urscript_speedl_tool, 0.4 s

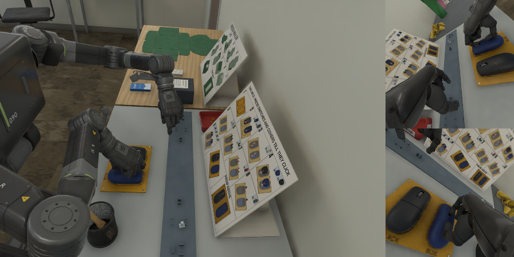R -163 656 531, -8 100 0, 100 8 -4, 12, tips 18 28 107, 17 66 108, 6 43 73, -10 40 65, -22 40 58. L -51 606 710, 0 100 0, -39 0 92, 32, tips 15 -14 124, 15 -79 125, 6 -43 74, -9 -40 66, -21 -39 59. Base. Camera 1493, 5 65 76, 100 -7 0

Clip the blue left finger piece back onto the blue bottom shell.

speedl(in_tool([0.015, 0.011, -0.013, 0.08, 0.00, 0.09]), a=5) # right
rq_move(224) # right
set_thumb([0.000, 0.000, 0.000]) # right
set_index([0.000, 0.000, 0.000]) # right
set_middle([0.000, 0.000, 0.000]) # right
set_ring([0.000, 0.000, 0.000]) # right
set_little([0.002, -0.003, 0.004]) # right
speedl(in_tool([0.000, 0.000, 0.000, 0.00, 0.00, 0.00]), a=5) # left
rq_move(171) # left
set_thumb([0.000, 0.000, 0.000]) # left
set_index([0.000, 0.000, 0.000]) # left
set_middle([0.000, 0.000, 0.000]) # left
set_ring([0.000, 0.000, 0.000]) # left
set_little([0.000, 0.000, 0.000]) # left
set_base([0.000, 0.000, 0.000])
